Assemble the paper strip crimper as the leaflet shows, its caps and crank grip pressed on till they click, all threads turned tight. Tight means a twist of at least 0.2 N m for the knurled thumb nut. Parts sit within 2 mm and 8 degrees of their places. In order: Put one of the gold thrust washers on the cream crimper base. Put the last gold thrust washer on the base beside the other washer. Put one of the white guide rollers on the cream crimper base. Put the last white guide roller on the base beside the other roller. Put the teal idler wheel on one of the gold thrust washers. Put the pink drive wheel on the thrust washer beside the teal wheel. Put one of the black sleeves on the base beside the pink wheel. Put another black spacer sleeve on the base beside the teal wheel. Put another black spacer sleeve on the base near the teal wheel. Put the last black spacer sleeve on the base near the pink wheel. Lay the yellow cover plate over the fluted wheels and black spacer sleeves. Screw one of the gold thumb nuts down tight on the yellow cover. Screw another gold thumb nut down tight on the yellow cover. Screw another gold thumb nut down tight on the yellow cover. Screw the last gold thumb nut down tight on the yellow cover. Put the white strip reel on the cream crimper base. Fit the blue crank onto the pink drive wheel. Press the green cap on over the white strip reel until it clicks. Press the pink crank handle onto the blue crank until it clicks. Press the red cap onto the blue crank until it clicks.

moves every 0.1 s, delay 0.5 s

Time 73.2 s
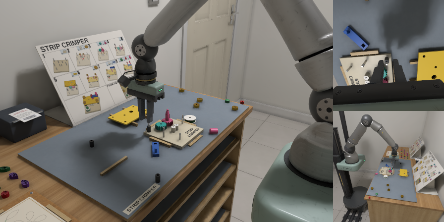C526 R484605453499600500418500557020e549488431

R459508482
R467513486
R477516491
R488513495
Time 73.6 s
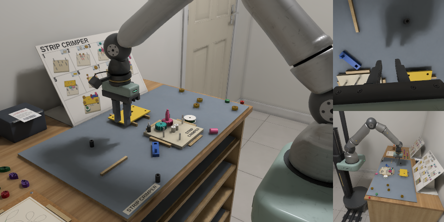C526 R468604446501600500418501557029e538494428

R495509498
hold
hold
hold
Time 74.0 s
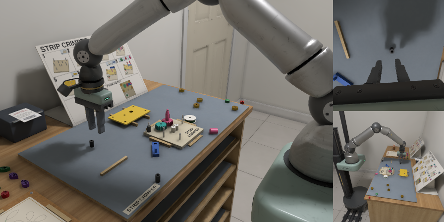C526 R448608437501600500418501557029e526504425

R500507500
R500514500
R500515500
R501512500
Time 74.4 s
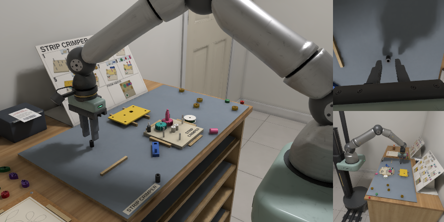C526 R445612436501600500418501557029e522508425

R501507500
R500502500
hold
R500500500500500501471
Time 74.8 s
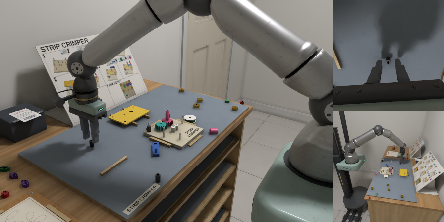C526 R445615436501600500418500557029e522510425

hold
hold
hold
R502496500
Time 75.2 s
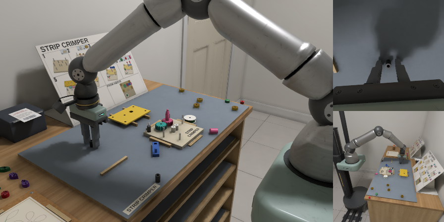C526 R445618436500600500418500557029e521511426

R505489501
R515484503
R530483505
R542485507
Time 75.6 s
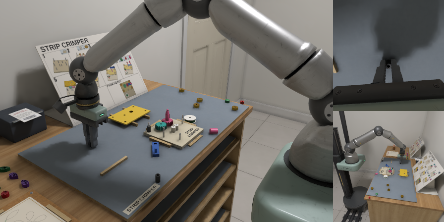C526 R445618436500600500418500557012e521511426

R547487508
R549489509
R549489509500500499500
R549489509
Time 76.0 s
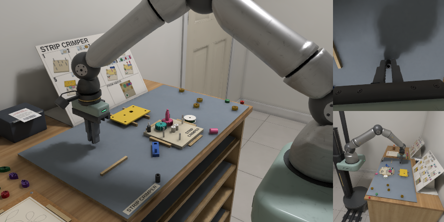C526 R448614436499600500418500557012e524507426

R549489508
R547490508
R543493507
R534498506
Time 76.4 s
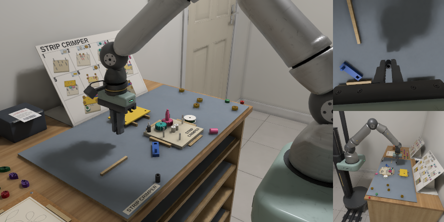C526 R468608440499600500418499557012e538493427

R521503504
R510505502
hold
hold
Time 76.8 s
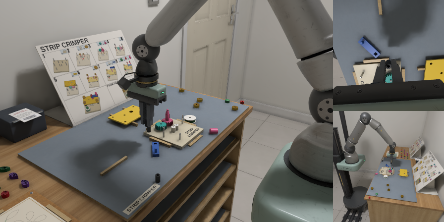C526 R487604443499600500418499557012e553482425

hold
R500501500
R501502501
R501503501
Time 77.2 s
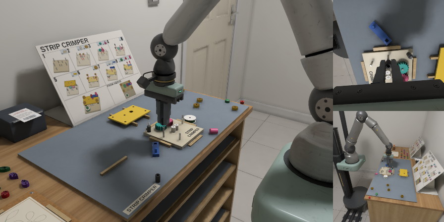C526 R500604446500600500418500557012e558479425

R501503501
R500504500
R500505500
R500505500
R500505500
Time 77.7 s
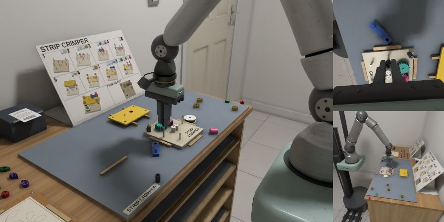C526 R500605446500600500418500557012e558480425

R500506500
R500509500
R500500500
hold
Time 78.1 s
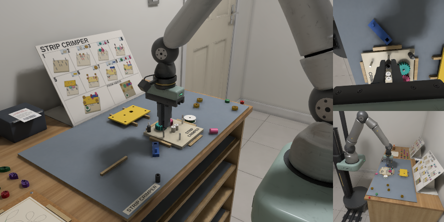C526 R500606446500600500418500557012e557480426

hold
hold
hold
hold
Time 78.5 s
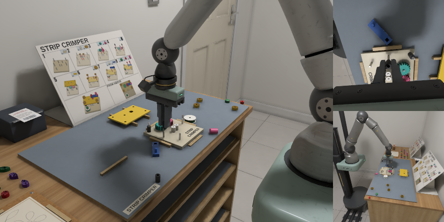C526 R500606446500600500418500557012e557481426

hold
R500501500
hold
R500502499
hold
R500504499
R500507499
R500509499
R501509500
R501505500
R501506500
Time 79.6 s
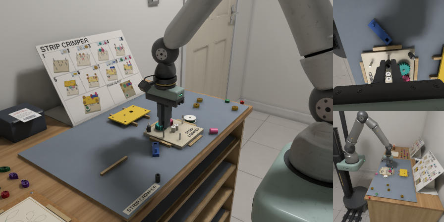C526 R500606446500600500418500557012e557480426

R501508500
R500500500
hold
hold
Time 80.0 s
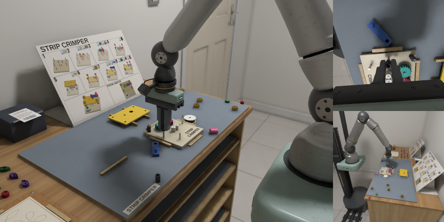C526 R500609446500600500418500557012e556482427

hold
hold
hold
R501500500
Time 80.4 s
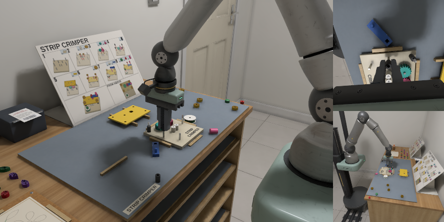C526 R500609446500600500418500557012e556482427

R501501501
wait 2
R501501501
R501503501
R501505501
R501506501
R501506500
R501506500
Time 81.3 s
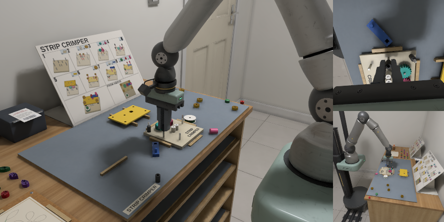C526 R500609446500600500418500557012e556482427

R501505501
R501505501
R501505501
R501506500
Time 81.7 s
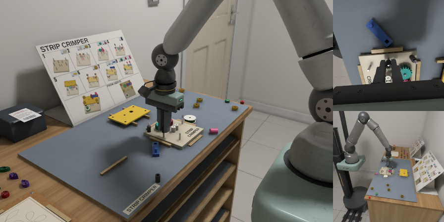C526 R500611446500600500418500557012e555483428

R501505500
hold
hold
R501501501500500500510
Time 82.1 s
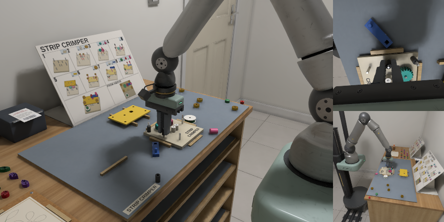C526 R500613446500600500418500557012e554484428

R501501501500500500509
hold
hold
R500499500
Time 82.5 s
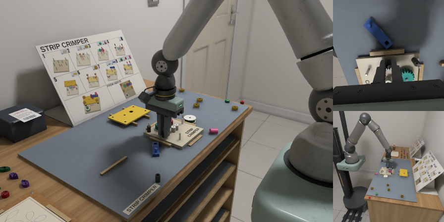C526 R500615446500600500418500557012e553484429

R500495500
R500488500
R500480499
R499474498
R499478489
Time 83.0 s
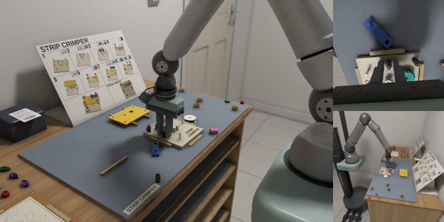C526 R500615446500600500418500557021e553484429

R498486477500500500508
R497496464
R496502455
R496506451
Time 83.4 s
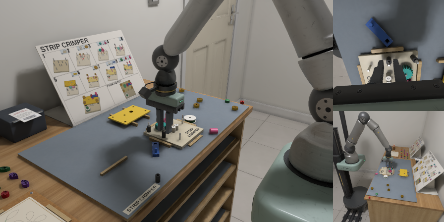C526 R501612446500600500418500557021e556482427

R496507450
R496507450
R496506450
R496507453
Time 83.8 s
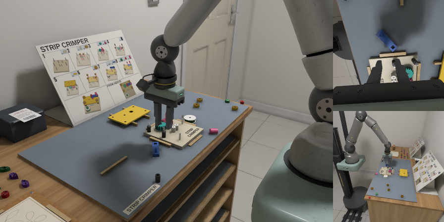C526 R500604436499600500418499557029e558478420

R497509458
R498510470
R499510483
R499507493
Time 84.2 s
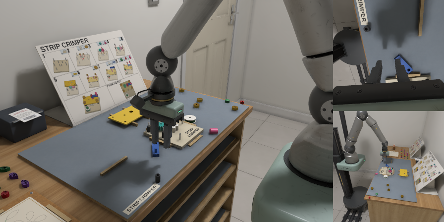C526 R498606414500600501418499557029e554477412

R499503498
hold
hold
R500507501
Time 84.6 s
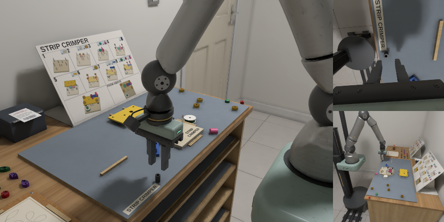C526 R497610397500600501418499557029e549477405

R500514501
R500515500
R500511500
R500506500
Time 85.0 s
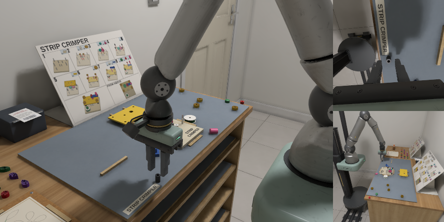C526 R497612395500600500418499557029e547478404

R500502500
hold
R500500500500501499471
hold
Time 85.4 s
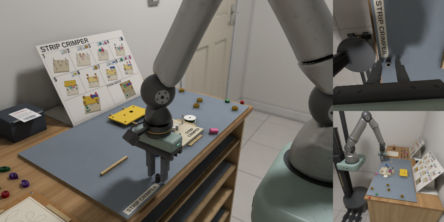C526 R497616395500600500418500557029e543481405

R500500500500500500500
hold
R500499501
R501493504
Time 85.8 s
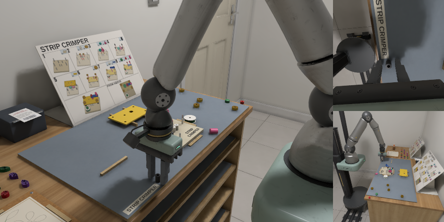C526 R497618395500600500418500557029e542482404

R502487509
R506485522
R510486535
R512489543
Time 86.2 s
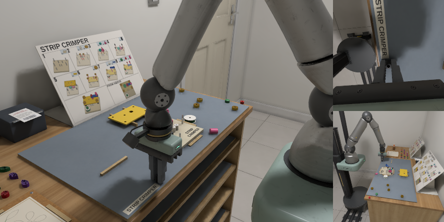C526 R497618395500600500418500557012e542482405

R513492546
R513493547
R513492547500500500500
R513492547
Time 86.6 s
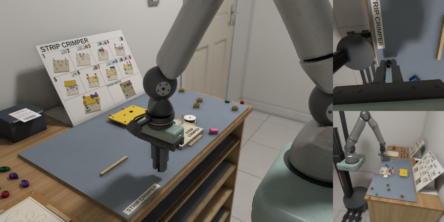C526 R498613402500600500418500557012e547479407

R513492547
R513492547
R513492547
R513492548
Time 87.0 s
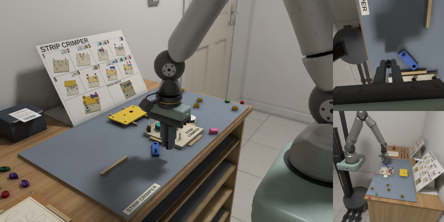C526 R504609422500600500418500557012e556477415

R512493547
R512495543
R510498538
R507502526
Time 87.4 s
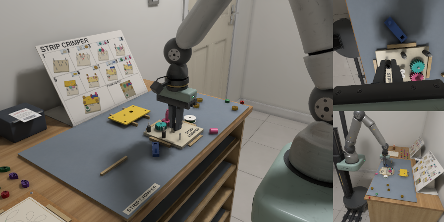C526 R510605443500600500418500557012e563477422

R504506513
R502504505
hold
hold
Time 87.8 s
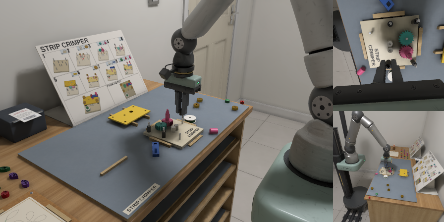C526 R515602463500600500418500557012e568478429

hold
R499501500
R499502500
R499503500
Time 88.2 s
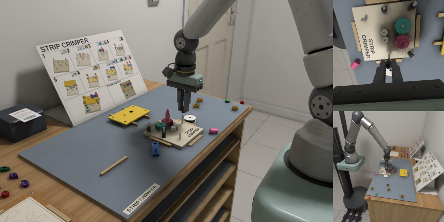C526 R516604469500600500418500557012e568480433

R500504500
R500504501
R500504501
R500505500
R500505500
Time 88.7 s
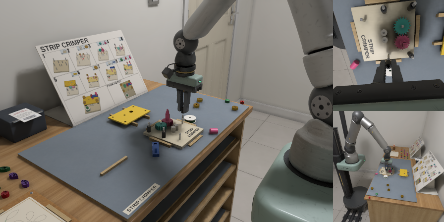C526 R516605469500600500418500557012e568481434

R500507499
R500509499
R500500500
hold
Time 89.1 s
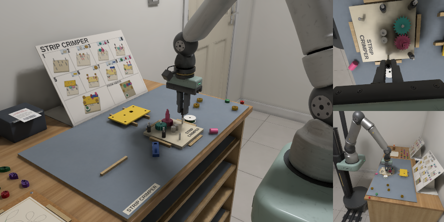C526 R516606469500600500418500557012e567481435

hold
hold
hold
hold
hold
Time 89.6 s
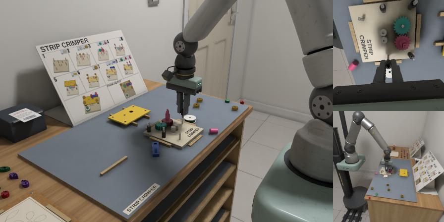C526 R516606469500600500418500557012e567481435

R500501499
hold
R500502499
R500502500
R500503500
R500505500
R500506500
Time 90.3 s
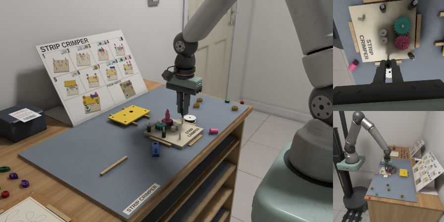C526 R516606469500600500418500557012e567481435

R500505500
R500505500
R500507500
R500507500
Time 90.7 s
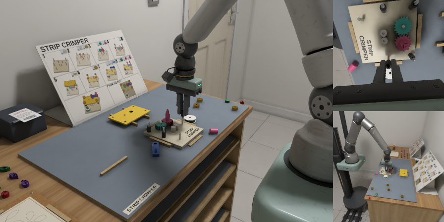C526 R516608469500600500418500557012e567482435

R500505500
R500505500
R500505500
R500505500
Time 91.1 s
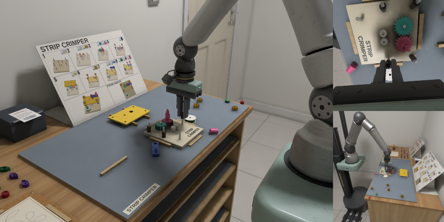C526 R516610469500600500418500557012e566483436

R500505500
R500505501
R500504501
hold
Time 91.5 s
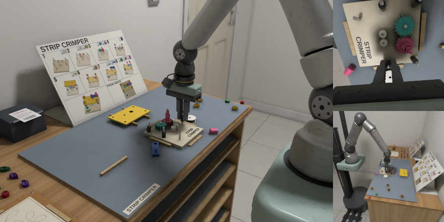C526 R516613469500600500418500557012e565484437

hold
R500501500500500500510
R500501500500500500509
R500500500
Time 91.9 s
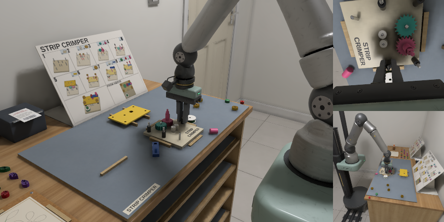C526 R516615469500600500418500557012e564485439

R500493500
R500484500
R496473502
R489464504500500500540
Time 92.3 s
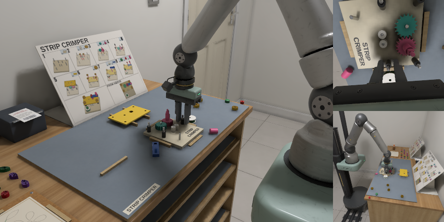C526 R516615469500600500418500557022e563485439

R475467508500500500540
R460478513500500500540
R451490517500500500540
R449498518500500500535
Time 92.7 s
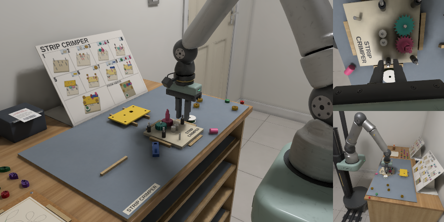C526 R516610469500600500418500557021e565484437

R450504517
R450509517
R453516516
R457523515
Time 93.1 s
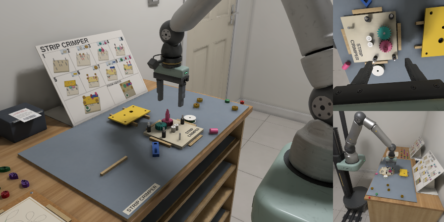C526 R502598473500600500418500557088e564483435

R469526511
R482526506
R493518503
R498510501
